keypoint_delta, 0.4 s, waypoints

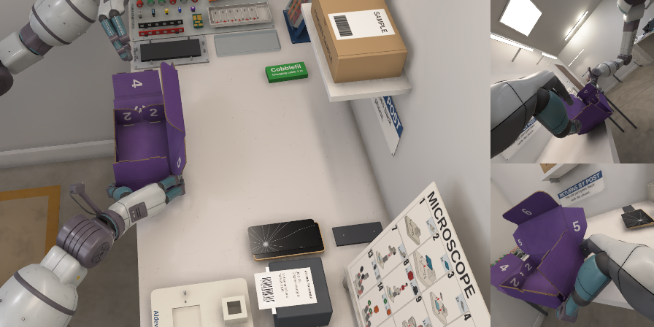R -230 1096 752, -13 57 81, 98 -3 18, 119, tips 22 -16 148, 30 137 148, 7 129 155. L -303 1004 1087, 34 68 -65, -5 70 71, 24, tips 22 -27 153, 22 -89 154, 9 -54 93. Base. Camera 1132, 0 81 59, 100 0 0

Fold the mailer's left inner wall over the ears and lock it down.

R500500500506500501492503499t498511502i499494502m499483501 L507518501502491489496496496t500500500i500500500m500500500 B500500500
